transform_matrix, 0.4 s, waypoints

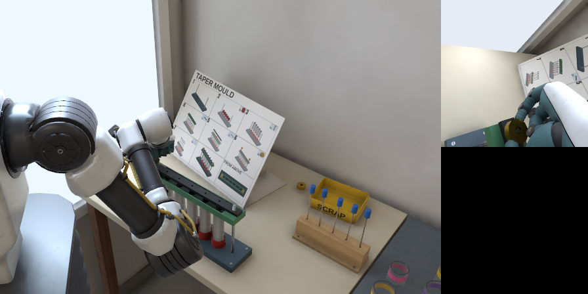R 412 -331 949, 0 1 -100, 100 -9 0, 12, tips 17 28 106, 18 66 108, 7 44 66, -10 40 59, -21 40 53. Base. Camera -649 -319 1729, 81 -15 -56, -17 -98 1
matrix: 0.086 0.996 -0.001 0.412 0.996 -0.086 0.006 -0.331 0.006 -0.001 -1.000 0.949; gripper: 0.012; thumb: 0.017 0.028 0.106; index: 0.018 0.066 0.108; middle: 0.007 0.044 0.066; ring: -0.010 0.040 0.059; little: -0.021 0.040 0.053
base: 0.000 0.000 0.000

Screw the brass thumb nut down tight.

matrix: 0.808 0.589 -0.001 0.411 0.589 -0.808 0.002 -0.331 0.001 -0.002 -1.000 0.949; gripper: 0.000; thumb: 0.018 0.033 0.104; index: 0.019 0.060 0.105; middle: 0.007 0.044 0.064; ring: -0.010 0.041 0.057; little: -0.021 0.041 0.051
